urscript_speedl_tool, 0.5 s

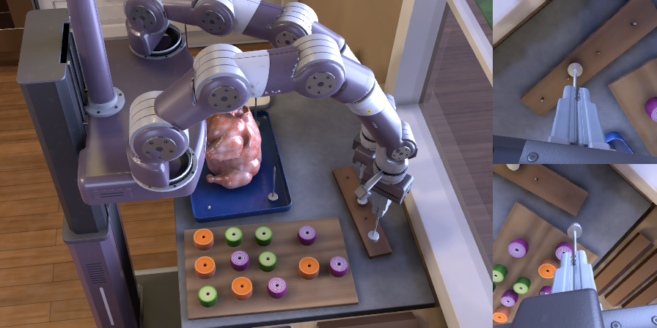R 298 1181 886, 1 100 1, 80 0 -60, 4. L 300 1261 1049, 1 100 0, -62 1 -79, 4. Base. Camera 2195, 0 76 65, 100 0 0

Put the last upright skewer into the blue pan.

speedl(in_tool([-0.001, 0.000, 0.000, 0.00, 0.00, 0.00]), a=5) # right
rq_move(255) # right
speedl(in_tool([-0.138, -0.061, -0.078, -0.01, 0.00, -0.24]), a=5) # left
rq_move(255) # left
set_base([0.000, 0.000, 0.000])
